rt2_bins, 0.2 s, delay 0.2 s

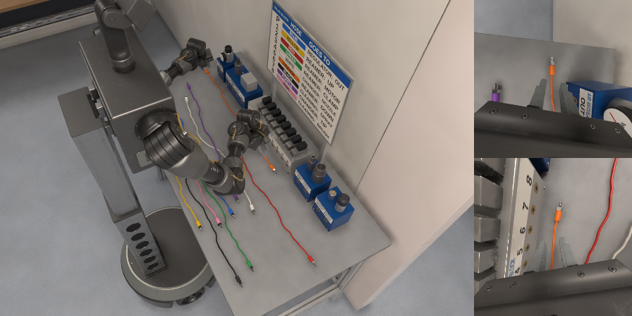R 511 -67 73, 27 -24 -94, -90 -41 -15, 25. L 507 542 78, 29 30 -91, 95 -21 23, 26. Base. Camera -52 -906 1437, 26 51 -82, 89 -46 0

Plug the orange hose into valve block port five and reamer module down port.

0 130 119 125 131 126 102 196 131 135 126 125 128 140 195 128 128 128
